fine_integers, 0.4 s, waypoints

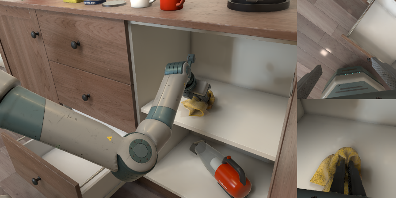R 424 -899 378, 50 -51 -70, -71 -70 0, 8. L 521 -12 509, 0 0 -100, 0 -100 0, 128. Camera -488 -607 912, 87 -7 -49, -11 -99 -6
42403,-89915,37761,24480,-10210,10235,809,52121,-1189,50913,-31393,-5,22,12800

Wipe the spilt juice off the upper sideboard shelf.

49117,-84371,37212,25340,-9121,10497,412,52208,-1012,50875,-31403,-36,20,12800
